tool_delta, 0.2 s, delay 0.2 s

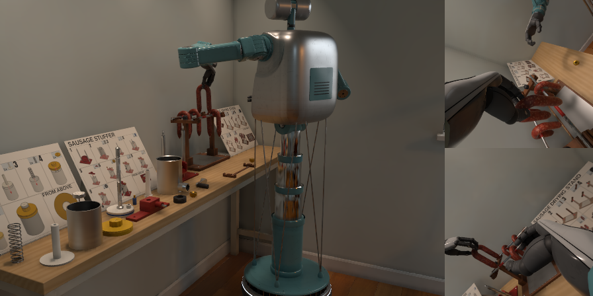R 169 219 2476, -78 -1 -62, -62 13 77, 38, tips 15 20 124, 21 74 125, 4 73 125. L -88 144 2350, -30 94 16, -46 1 -89, 20, tips 16 -29 125, 21 -64 125, 4 -63 126. Base. Camera 1376, 0 20 98, 100 0 0

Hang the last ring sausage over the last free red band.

R500500500t500500500i500500500m500499500 L512498532497495501485t500482495i499510497m501508496
